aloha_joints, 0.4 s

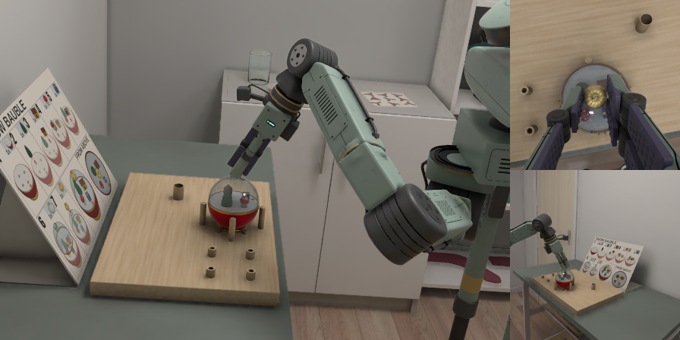R joints -66 103 51 123 -100 -99 126, 649 4 162, 46 -4 -89, -13 -99 -2, 23. Torso joints 516. Camera 618 1220 671, 0 -92 -39, -100 -4 9
[-1.156, 1.805, 0.888, 2.139, -1.749, -1.726, 2.201, 0.19, 0.516]

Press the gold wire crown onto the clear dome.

[-1.110, 1.822, 0.921, 2.041, -1.831, -1.786, 2.226, 0.10, 0.516]
